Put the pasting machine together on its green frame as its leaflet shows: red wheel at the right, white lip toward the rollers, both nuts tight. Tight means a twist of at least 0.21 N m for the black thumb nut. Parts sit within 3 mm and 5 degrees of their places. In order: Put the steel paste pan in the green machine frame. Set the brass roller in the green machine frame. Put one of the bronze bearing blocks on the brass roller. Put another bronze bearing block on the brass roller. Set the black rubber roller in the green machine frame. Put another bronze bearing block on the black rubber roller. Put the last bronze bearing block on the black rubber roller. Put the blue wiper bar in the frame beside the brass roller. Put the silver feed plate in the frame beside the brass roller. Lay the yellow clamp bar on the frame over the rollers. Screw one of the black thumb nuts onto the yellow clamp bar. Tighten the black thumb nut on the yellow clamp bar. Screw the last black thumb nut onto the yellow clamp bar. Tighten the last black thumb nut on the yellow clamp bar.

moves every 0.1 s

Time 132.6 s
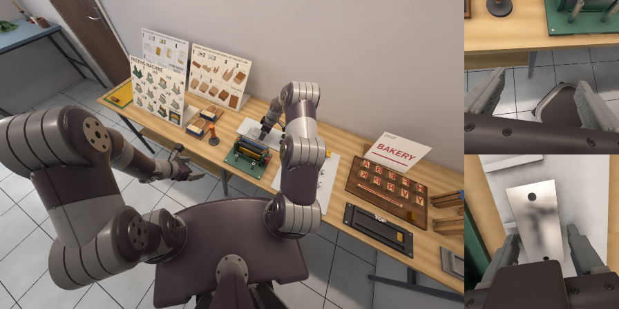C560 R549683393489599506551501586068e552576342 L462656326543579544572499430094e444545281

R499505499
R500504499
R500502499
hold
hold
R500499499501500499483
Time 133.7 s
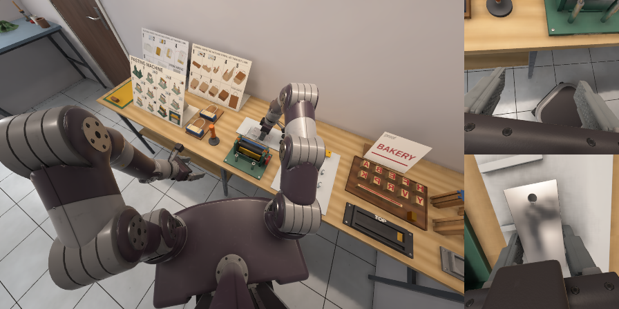C560 R549685393489599506551500586056e552577342 L462656326543579544572499430094e443545281

R499477498
R497464495502500499500
R495455490504500499500
R491452483507500500500
R487453478510500500500
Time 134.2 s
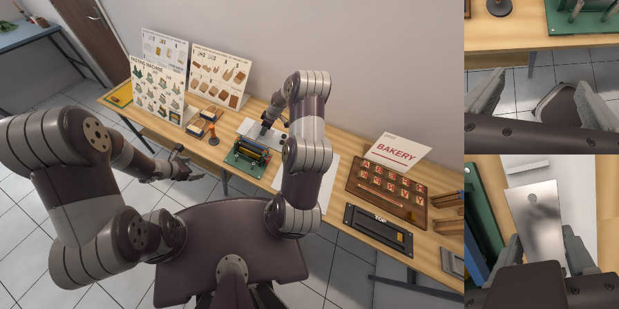C560 R547667389490599513551494586056e550561333 L463656326543579544572499430094e443545281

R484456473512500500500
R483460469513500500500
R481464465511500500500
R479467462507500499500
R477472460500500499500
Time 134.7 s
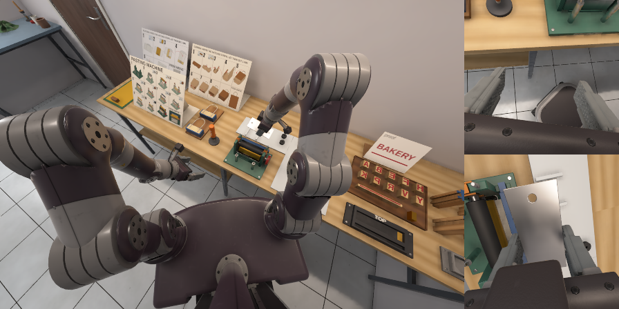C560 R538647373491594533551476583056e544541309 L463656327543579544572499430094e444545282

R475477457494500498500
R473484454488500497500
R473491452484500496500
R474502453483499496500
R476514456484499497500
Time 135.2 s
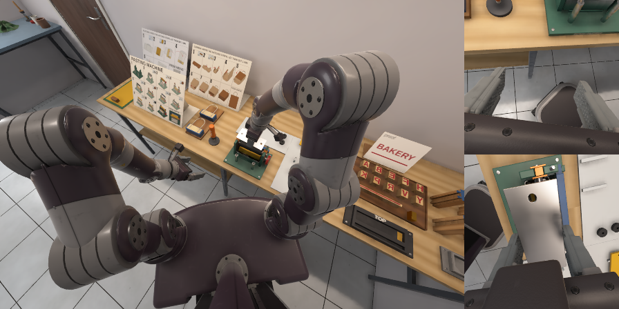C560 R526640353497598517550487585056e539534295 L463656327543579544572499430094e444545282

R481527465487500498500
R487535476491500499500
R493534487495500499500
R497527494
R499514498
